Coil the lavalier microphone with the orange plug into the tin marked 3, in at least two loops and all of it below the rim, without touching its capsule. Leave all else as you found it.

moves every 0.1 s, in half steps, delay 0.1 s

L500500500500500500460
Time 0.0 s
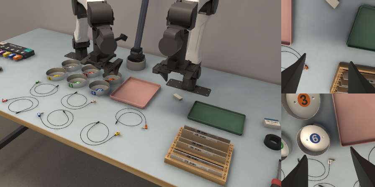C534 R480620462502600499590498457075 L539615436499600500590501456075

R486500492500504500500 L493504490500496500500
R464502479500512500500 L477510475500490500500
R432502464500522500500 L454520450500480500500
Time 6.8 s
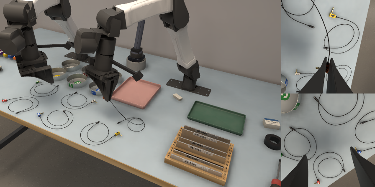C534 R422620446499600495551496414075 L478622412485599495428485432007

L483548528501628479500
L519558546505606477500
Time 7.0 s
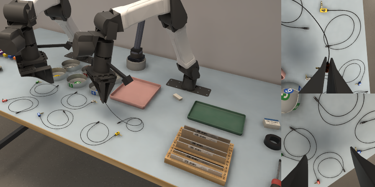C534 R422620446499600495551496414075 L476625413488599498411488456007

L552570562511578477500
L570568568510550484500
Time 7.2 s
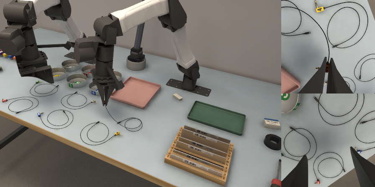C534 R422620446499600495551496414075 L479631418496600503403497477007

L570564563
L559560549
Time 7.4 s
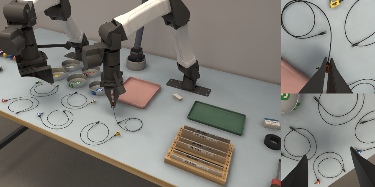C534 R422620446499600495551496414075 L487636424502600507401503485007

L544556532
L527548515
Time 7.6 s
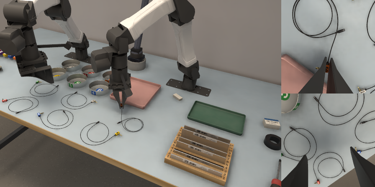C534 R422620446499600495551496414075 L493641428504600508401505487007

L513536504494502511500
L499522499
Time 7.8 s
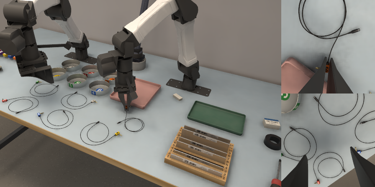C534 R422620446499600495551496414075 L496645429503600507401504487007

hold
hold
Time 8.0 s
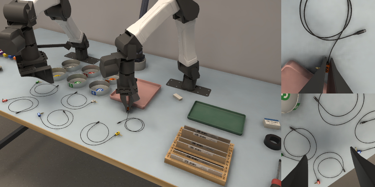C534 R422620446499600495551496414075 L496646429501600506401502487007

hold
hold
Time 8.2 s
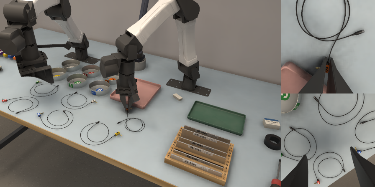C534 R422620446499600495551496414075 L495646429500600506401501487007

L494498497500502503511
hold
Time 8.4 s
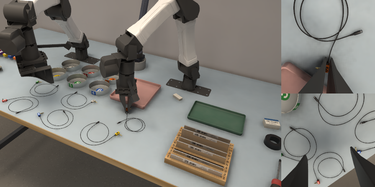C534 R422620446499600495551496414075 L495646429500600505401501487013

hold
hold
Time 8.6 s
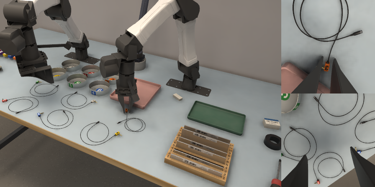C534 R422620446499600495551496414075 L495646429500600505401501487018

L496490499500502503524
L498466493500500503500
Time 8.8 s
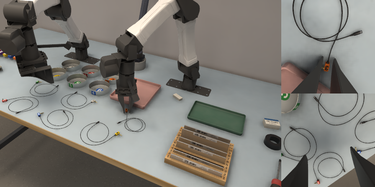C534 R422620446499600495551496414075 L495646429500600505401500487040

L501448490500482500500
L506448489500444497500
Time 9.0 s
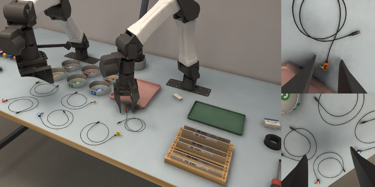C534 R422620446499600495551496414075 L494643427498600504401499486042

L514464491504400493500
L521484495507364490500
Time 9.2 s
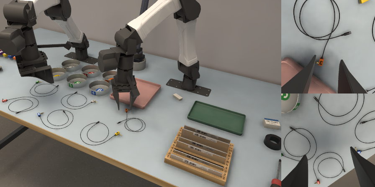C534 R422620446499600495551496414075 L493639426497600503404498473042

L524496498507340487500
L523500503507328487500
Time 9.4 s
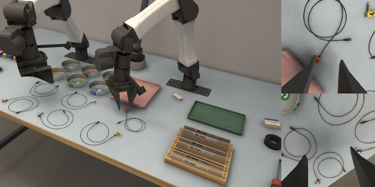C534 R422620446499600495551496414075 L494638424497600504417500444042

L521500504506322489500
L520500505506320489500
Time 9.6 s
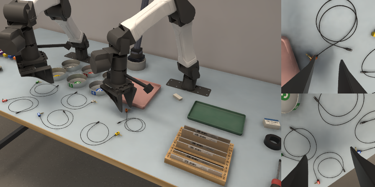C534 R422620446499600495551496414075 L495638423498600504445502416042

L517500508506320489500
L514500508506322489500
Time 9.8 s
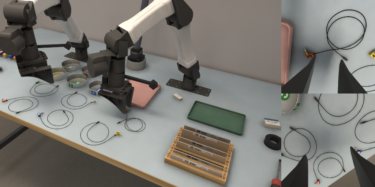C534 R422620446499600495551496414075 L496638422498600504482504402042

L511500508506324489500
L509500506504330490500
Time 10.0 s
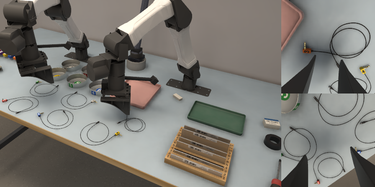C534 R422620446499600495551496414075 L497638422498600504522505402042

L506502503504344490500
L501502501504370493500
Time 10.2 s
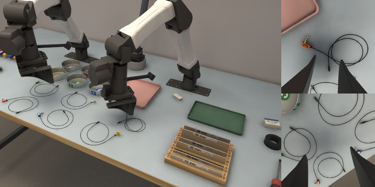C534 R422620446499600495551496414075 L498638422498600504556505417042

L499502499503402494500
L497500500501436496500
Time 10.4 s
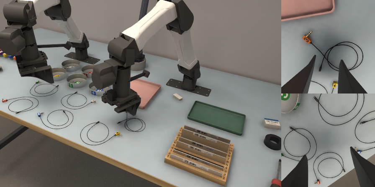C534 R422620446499600495551496414075 L498638421499600505576504435042

L496500501503462497500
hold
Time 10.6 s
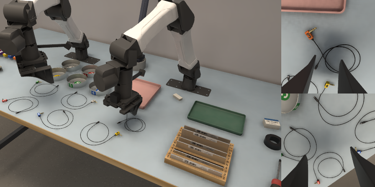C534 R422620446499600495551496414075 L498638421498600505583504445042

hold
L494508506501506499497
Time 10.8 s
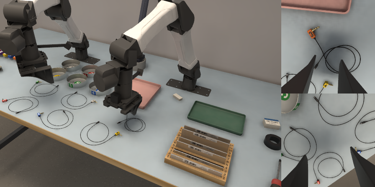C534 R422620446499600495551496414075 L498638421499600505585504448042

L487514507501520499497
L483522506503532500500
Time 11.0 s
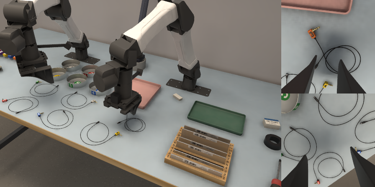C534 R422620446499600495551496414075 L497639422499600505584504446039

L482526504501538501500
L487532502500532503500
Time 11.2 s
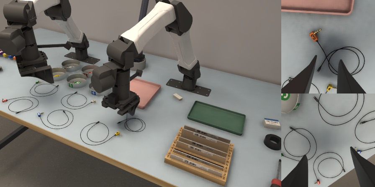C534 R422620446499600495551496414075 L496641422500600506580504440039

L492536500
L494536497
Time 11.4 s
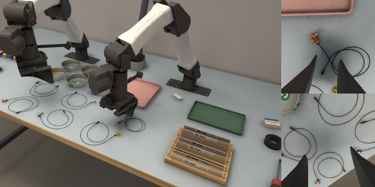C534 R422620446499600495551496414075 L496643423500600506576504435039

L496532496
L494522494
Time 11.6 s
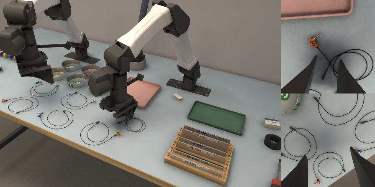C534 R422620446499600495551496414075 L496645423500600507574504433039

hold
hold
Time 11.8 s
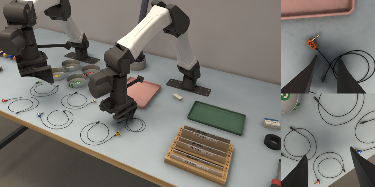C534 R422620446499600495551496414075 L495646423500600506574504433039

hold
L497506497499504501461
hold
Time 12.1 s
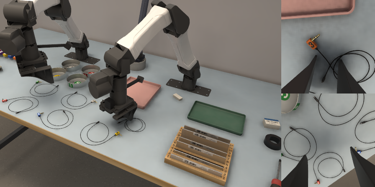C534 R422620446499600495551496414075 L495646423500600506574504433036

hold
hold
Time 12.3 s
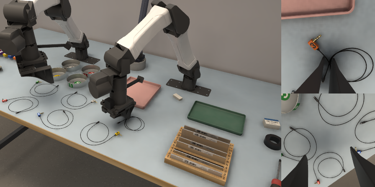C534 R422620446499600495551496414075 L495646423500600506574504433000

L497506497
hold
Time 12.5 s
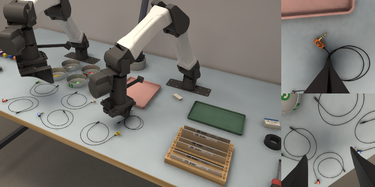C534 R422620446499600495551496414075 L495646423500600506574504433000

hold
hold
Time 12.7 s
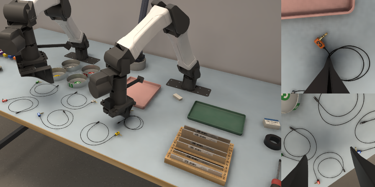C534 R422620446500600495551496414075 L495646423500600506574504433000

hold
hold
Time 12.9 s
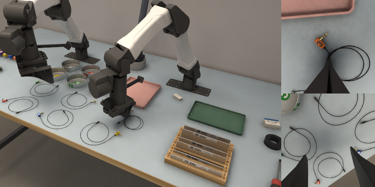C534 R422620446500600495551496414075 L495646423500600506574504433000

hold
L497478500
